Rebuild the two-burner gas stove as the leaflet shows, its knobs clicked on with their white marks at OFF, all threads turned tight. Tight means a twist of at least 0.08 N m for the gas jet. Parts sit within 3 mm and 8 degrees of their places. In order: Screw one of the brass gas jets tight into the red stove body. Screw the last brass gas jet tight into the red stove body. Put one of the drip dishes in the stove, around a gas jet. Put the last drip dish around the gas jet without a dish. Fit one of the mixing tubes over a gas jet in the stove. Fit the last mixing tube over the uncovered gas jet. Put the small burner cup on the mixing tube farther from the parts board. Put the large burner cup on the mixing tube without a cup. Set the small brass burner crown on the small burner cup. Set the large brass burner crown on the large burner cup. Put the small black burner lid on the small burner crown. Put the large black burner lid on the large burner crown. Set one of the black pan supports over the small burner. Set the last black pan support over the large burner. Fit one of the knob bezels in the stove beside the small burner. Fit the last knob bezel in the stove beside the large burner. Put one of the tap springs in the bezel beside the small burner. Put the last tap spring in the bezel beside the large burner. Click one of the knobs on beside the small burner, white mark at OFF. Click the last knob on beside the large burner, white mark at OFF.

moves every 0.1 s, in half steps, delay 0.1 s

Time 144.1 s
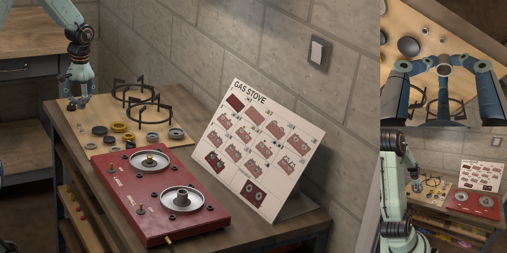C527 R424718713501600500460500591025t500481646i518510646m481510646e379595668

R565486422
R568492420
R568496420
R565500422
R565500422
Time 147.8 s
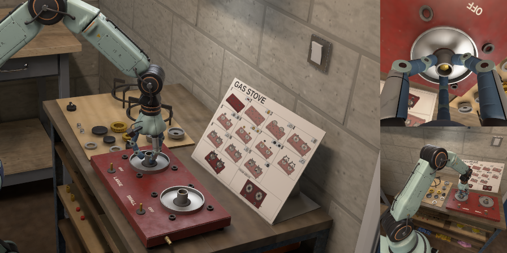C527 R485725639501600499460501592034t500476646i522513646m477513646e413613645

Rm498501500
hold
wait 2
R500482500t500492500i507504500m493504500
R501466507
R501458531
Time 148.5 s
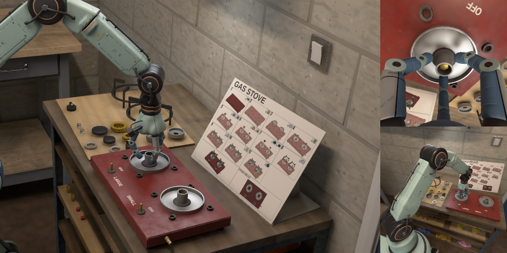C527 R485723639501600499460501592049t500467647i528516647m472516646e411612645

R499460559500502500500
R498470584500506500500t500499500
R500482598501508502500
R500492603501508502500
R498498605501510502500
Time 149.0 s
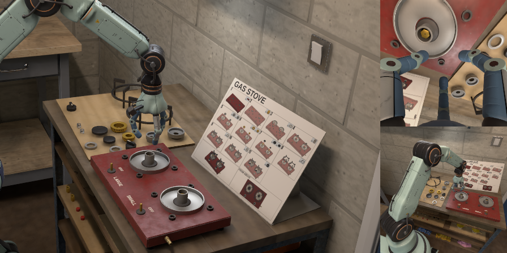C527 R485715660501600499464501593058t500463647i532518647m468518646e408610655

R500504603500510500500
R501512602500510500500
R500524598501510502500
R498538589501508502500
R500550567502506499500
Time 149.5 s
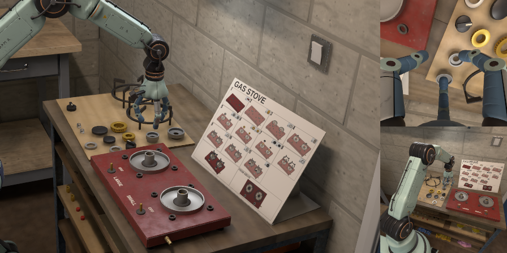C527 R485718688500600499473501596058t500463647i532518647m468518646e412617667

R501558541502506499500
R500552521
R500536506
R500520500
hold
